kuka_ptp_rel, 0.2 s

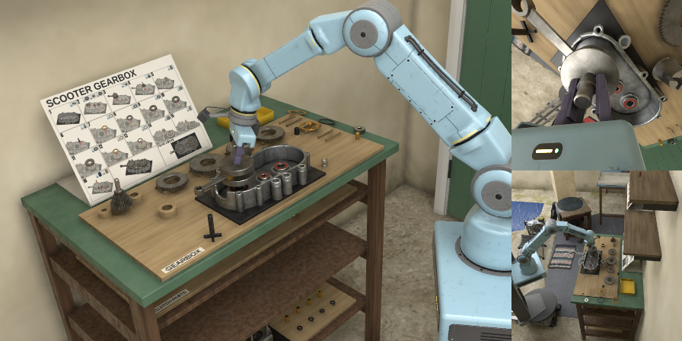R joints 21 40 4 83 -3 53 116, 663 -157 138, 25 12 -96, 42 -91 0, 24. Torso joints 490. Camera 289 1115 847, 21 -84 -50, -98 -20 -8

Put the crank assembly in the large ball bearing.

PTP_REL {A1 0.04, A2 0.16, A3 0.01, A4 -0.08, A5 0.04, A6 -0.06, A7 -0.05}
GRIP(13.8)
